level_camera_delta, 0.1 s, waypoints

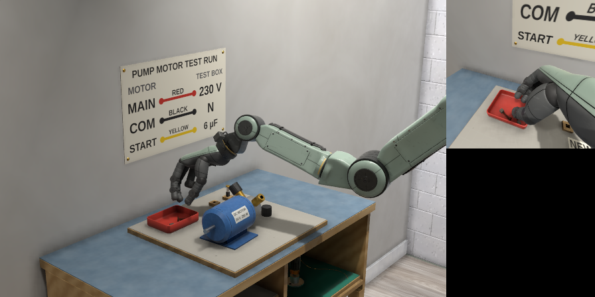R -107 662 1638, -33 87 -38, -75 0 66, 21, tips 20 36 149, 30 76 150, 8 77 150, -13 49 80. Base. Camera 751, 0 30 95, 100 0 0

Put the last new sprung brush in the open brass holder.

R500499500500500500501t500500500i500500500m500500500r500500499 B500500500
